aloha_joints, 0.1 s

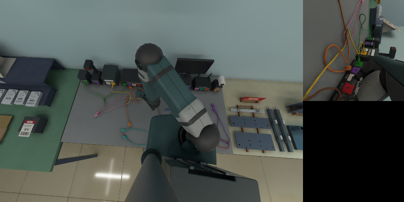R joints -46 64 129 -70 -62, 391 315 68, 74 0 -67, -2 100 -2, 16, tips 15 25 124, 15 68 125, 7 44 74. Torso joints 778. Base. Head 9 69. Camera -5 182 903, 36 5 -93, 15 -99 0
[-0.810, 1.120, 2.252, -1.221, -1.084, 0.16, 0.015, 0.025, 0.124, 0.015, 0.068, 0.125, 0.007, 0.044, 0.074, 0.778, 0.000, 0.000, 0.000, 0.149, 1.200]

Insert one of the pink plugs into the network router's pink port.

[-0.832, 1.085, 2.300, -1.234, -1.082, 0.16, 0.015, 0.025, 0.124, 0.015, 0.068, 0.125, 0.007, 0.044, 0.074, 0.778, 0.000, 0.000, -0.001, 0.149, 1.200]
